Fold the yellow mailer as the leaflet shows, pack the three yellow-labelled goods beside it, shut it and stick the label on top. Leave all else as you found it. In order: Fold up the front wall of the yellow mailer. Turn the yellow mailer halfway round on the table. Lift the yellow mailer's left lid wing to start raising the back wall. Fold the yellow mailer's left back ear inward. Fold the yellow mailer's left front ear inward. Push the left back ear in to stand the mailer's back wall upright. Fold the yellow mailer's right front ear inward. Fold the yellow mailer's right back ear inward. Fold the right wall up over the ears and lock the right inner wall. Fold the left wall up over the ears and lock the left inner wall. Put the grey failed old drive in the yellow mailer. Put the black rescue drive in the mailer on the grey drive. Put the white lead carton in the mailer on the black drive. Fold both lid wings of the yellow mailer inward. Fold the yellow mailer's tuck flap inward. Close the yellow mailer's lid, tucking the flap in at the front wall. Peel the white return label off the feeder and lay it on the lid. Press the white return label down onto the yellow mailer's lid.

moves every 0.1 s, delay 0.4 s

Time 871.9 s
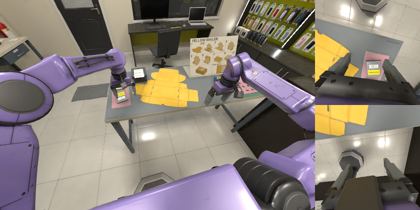C551 R579610345500600500597500525094e627572278 L454613360500600500403500475094e434536282 E485551

hold
L499499499500501500500
L495497494499504500500
L489493485497510499500
L483488474495517497500e474486487
L480481462493525496500e463483480
L478475452493533495500e455481472
L480470444494540494500e450481464
L483465439497546493500e448482457
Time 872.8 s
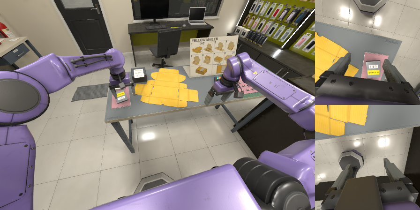C551 R579610345500600500597500525094e627571278 L452612358500600499402500479094e432534281 E485551

L486462437500551493500e447487451
L488462437503553494500e450492448
L489465440505552497500e454499449
L491469447507548499500e461504453
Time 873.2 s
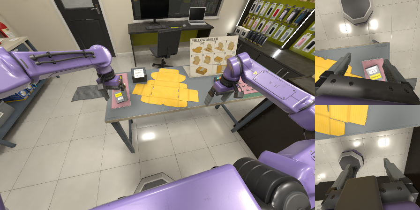C551 R579610345500600500597500525094e627571278 L445604343504599491402505517094e417527271 E485551

L492474455507542501500e468507460
L494481465507534502500e476508468
L496487476505524502500
L498494487503513502500
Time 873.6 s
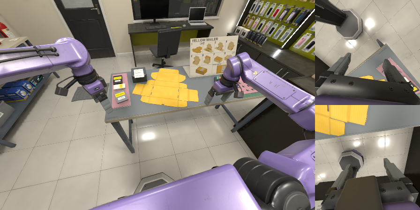C551 R579610345500600500597500525094e627571278 L441591321505599491432510572094e398524252 E485551

hold
hold
L500499500499500500500
hold
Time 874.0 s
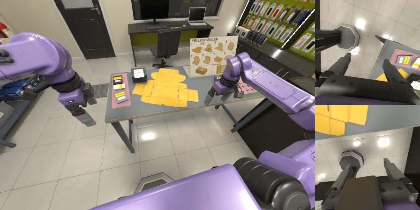C551 R579610345500600500597500525094e627572278 L438583307501600500471501596094e388527239 E485551

hold
hold
R499499502501498500500
R497498505502494500500
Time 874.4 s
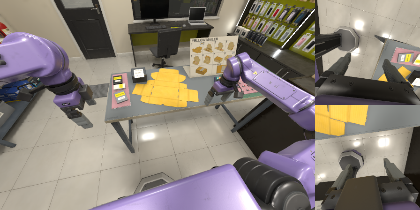C551 R579610345500600500597500525094e627572278 L438582305500600500475500597094e387527238 E485551

R494496509504489499500
R491495514506483498500
R488493519508477498500
R484491523510472497500
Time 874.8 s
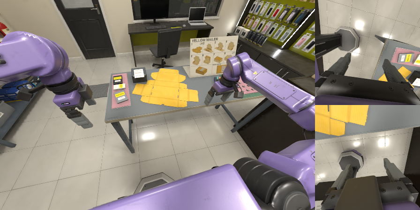C551 R579610345500600501596500527094e627571278 L438582305500600500475500597094e388527238 E485551

R480488527513467496500
R475485530515462494500
R469482532516456493500
R462479534517452491500
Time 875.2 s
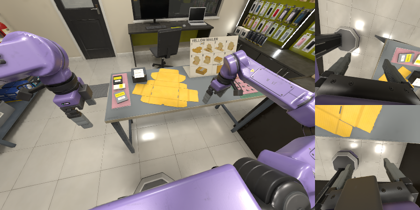C551 R576608351501600508588495548094e626569280 L438582305500600500475500597094e388527238 E485551

R455477535519448489500
R448474535522445486500e484479518
R441470533524441484500e483478517
R434467529527438481500e480475517
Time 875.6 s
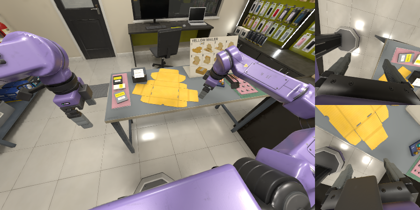C551 R566603362500596526554478581094e623565286 L438582305500600500475500597094e388527238 E485551

R427466525530436478500e478476517 L499500500
R424468521535435475500e478478515
R427477516539435471500e481483512
R438489511543438469500e488490507
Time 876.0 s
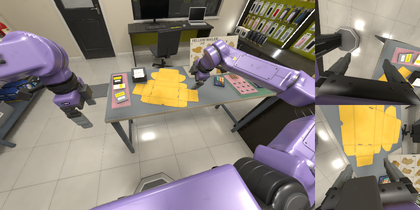C551 R547593374490587548485451586094e617557293 L438582305500600500475500597094e388527238 E485551

R451500505546442469500e497497502
R459500497549446471500e503502498
R457487487553448475500e504502497
R449466475556448478500
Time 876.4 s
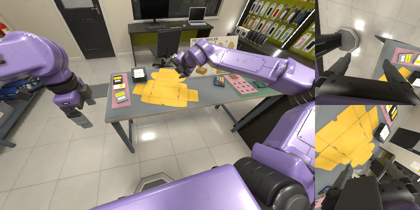C551 R521583382468569565419445519094e609548298 L438582305500600500475500597094e388527238 E485551

R442447462560448481500
R441439448562448482500
R446444435563448483500
R455458424562449483500
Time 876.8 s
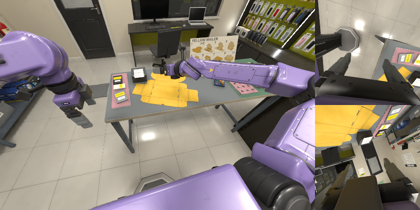C551 R504580380441541569422491438094e607547299 L438582305500600500475500597094e387527238 E485551

R467476419561450482500
R479493418560450481500
R492509422558451481500
R504521430555451480500e494491499
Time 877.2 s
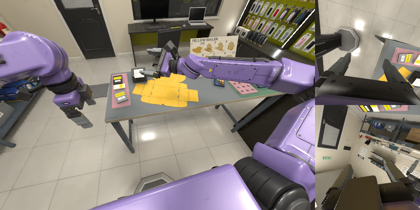C551 R484560361409514539477562425094e606543298 L438582305500600500475500597094e388527238 E485551

R516531441552453480500
R526536454549454479500
R534538467545456478500
R540537480541458477500
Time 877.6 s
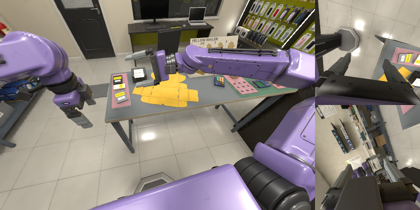C551 R476558332403525493526596491094e603538297 L438582305500600500475500597094e388527238 E485551

R543533491537461477500
R545529501534464477500e493490497
R545522508530467477500e494492498
R544516513526470478500
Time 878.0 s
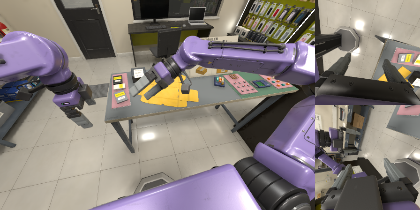C551 R486571316426561470532571563094e601535296 L438582305500600500475500597094e388527238 E485551

R540510517523473479500
R536506518520477481500
R532503518517481482500e496494498
R527500516514484485500e497496499
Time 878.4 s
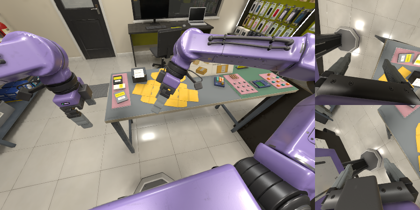C551 R500580316456586474513535593094e600531294 L438582305500600500475500597094e388527238 E485551

R522498514511487487500e497497499
R517497511508491490500e497497498
R511498507505494493500
R505498504
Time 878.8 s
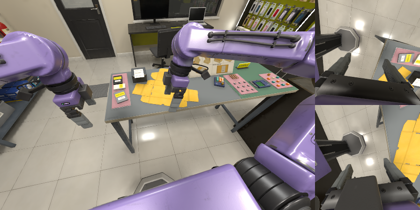C551 R513583322485598489488509599094e598528293 L438582305500600500475500597094e388527238 E485551

hold
hold
hold
R500501500 L501501500
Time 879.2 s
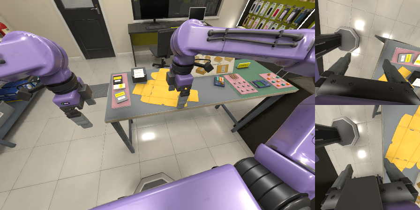C551 R520582327499600499475500597094e597527293 L438582305500600500475500597094e388527238 E485551

R500506499e500505500 L500505500e499506500
R500514499e500514500 L500514500e499514500
R500522500e500522500 L500522500e499522500
R500527501e500526501 L500527500e499526500
R500526501e500525500 L500526500e500525500
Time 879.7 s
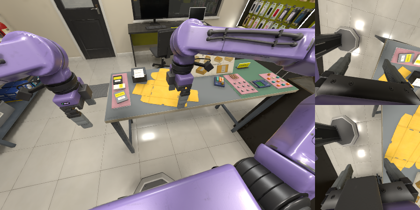C551 R520582327500600500475500597094e597527293 L438582305500600500475500597094e388527238 E485551

R500520500e500522499 L500520500e500522499
R500510499e500513499
hold
hold
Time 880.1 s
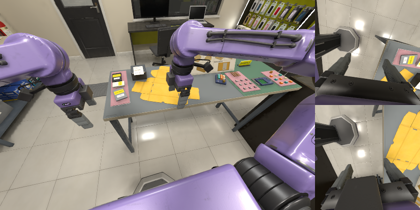C551 R520583327500600500475500597094e597526293 L438583305500600500475500597094e387526239 E485551

hold
L500501500
L500501500
E502499
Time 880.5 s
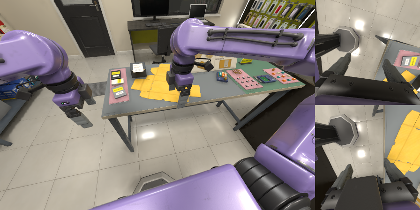C551 R520582327500600500475500597094e597527293 L438582306500600500475500597094e388527238 E485551

E517494
E540487
E558480
E557481
hold
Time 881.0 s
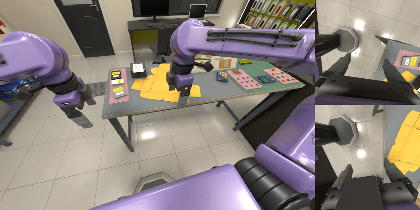C551 R520582327500600500475500597094e597527293 L438582305500600500475500597094e388527238 E485551

hold
hold
hold
hold
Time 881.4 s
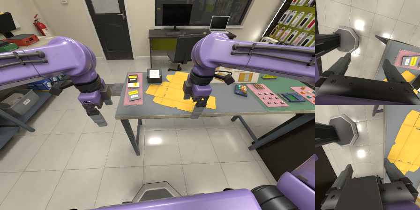C548 R535583322500600500490500600094e605528277 L450583314500600500490500599094e390528255 E494548

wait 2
B500500499
B500500493
B500500484
B500500473
B500500463
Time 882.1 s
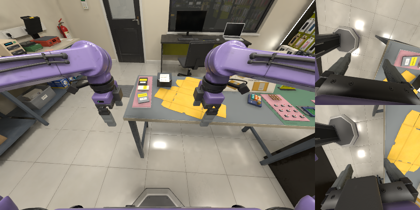C546 R543584318500600500500500600094e609529266 L458584318500600500500500600094e393529265 E500546

R502500499 L502500500 B500500454
B500500445
B500500438
R501500500 B500500432
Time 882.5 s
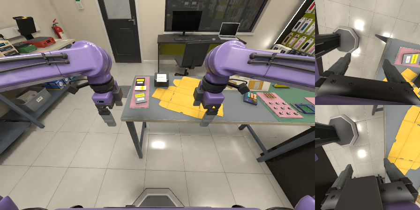C546 R544584318500600500500500600094e610529266 L459584318500600500500500600094e393529265 E500546

B500500426
B500500421
L501500500 B500500418
B500500416
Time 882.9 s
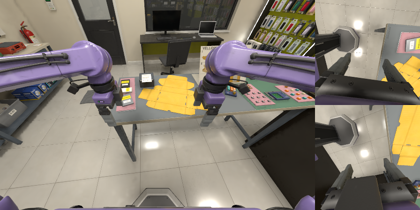C546 R544584318500600500500500600094e611529263 L459584318500600500500500600094e394529268 E500546

B500500414
R500500499 B500500414
B500500415
B500500418
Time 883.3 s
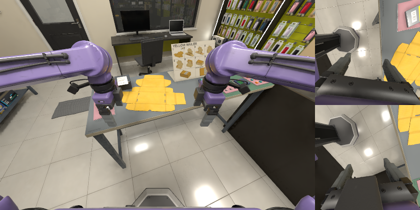C546 R544584318500600500500500600094e610529265 L459584318500600500500500600094e393528265 E500546

B500500421
B500500426
B500500432
B500500440
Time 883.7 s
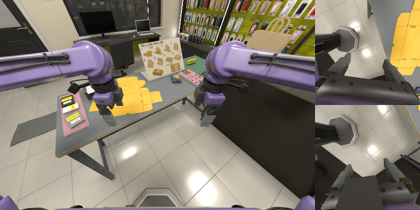C546 R544584318500600500500500600094e610529265 L459584318500600500500500600094e393528266 E500546

B500500447
R499500500 B500500455
L499500500 B500500464
B500500474
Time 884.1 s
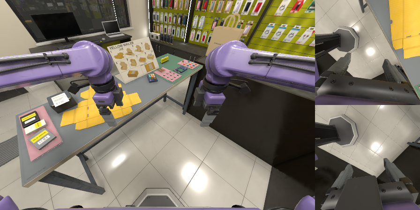C546 R544584318500600500500500600094e610529265 L459584318500600500500500600094e393528266 E500546

L498500500 B500500484
R498500501 L498500499
hold
hold
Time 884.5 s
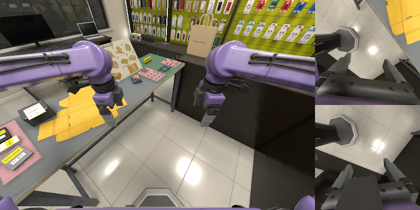C546 R544584318500600500500500600094e609529265 L459584318500600500500500600094e393528266 E500546

hold
hold
hold
B503500504
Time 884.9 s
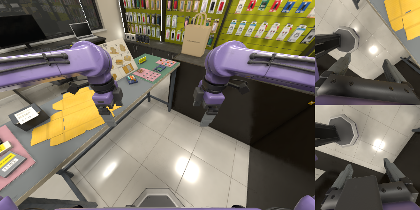C546 R543584318500600500500500600094e609529266 L458584318500600500500500600094e393529265 E500546

B510500513
B520500527
R499501503 B530501542
L498502503 B540502555
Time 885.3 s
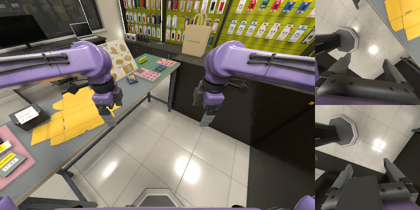C546 R543584318500600500500500600094e609529266 L458584318500600500500500600094e393529265 E500546

R498501503 B547503564
R497500502 B553503570
B556504576
L499500500 B558504579
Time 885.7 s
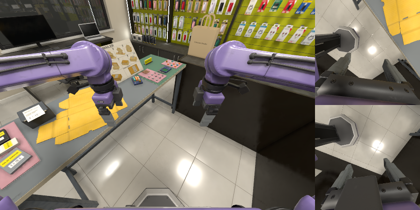C546 R543584318500600500500500600094e609529267 L458584318500600500500500600094e393529266 E500546

B558504579
L498500500 B556504575
B552504571
B546503562
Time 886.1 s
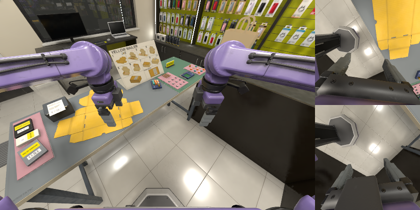C546 R543584318500600500500500600094e609529266 L458584317500600500500500600094e392529265 E500546

L500499498 B539502550
B530502539
B520501527
R502499497 L501499498 B510501512
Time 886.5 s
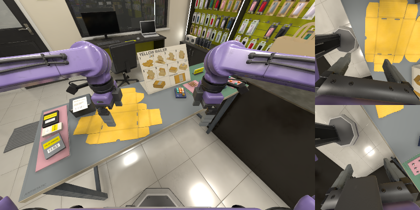C546 R543584318500600499500501600094e609529265 L458584317500600500500500600094e392529264 E500546

L502499498
hold
hold
hold
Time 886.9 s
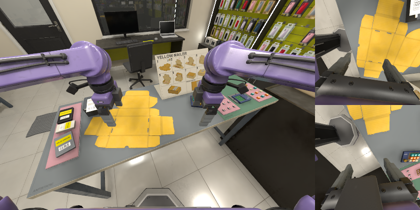C546 R543584318500600499500501600094e609529267 L458584317500600499500501600094e393529264 E500546

hold
R485506496500500500460 L496512510500500500460 B500500500
R469512491500500500460 L494525520500500500460
R451519487500500500460 L490540532500500500460
